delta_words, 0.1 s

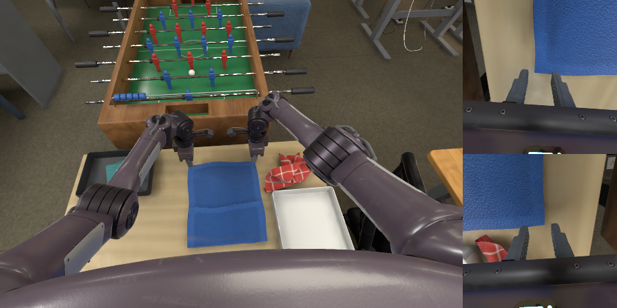R 87 754 455, 0 100 -5, -8 5 100, 33. L -160 753 436, 0 100 -5, 8 -5 -100, 33. Base. Camera 814, 0 85 52, 100 0 0

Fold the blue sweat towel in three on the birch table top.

R right 1 near 1 tipaway 0 L near 1 B500500500
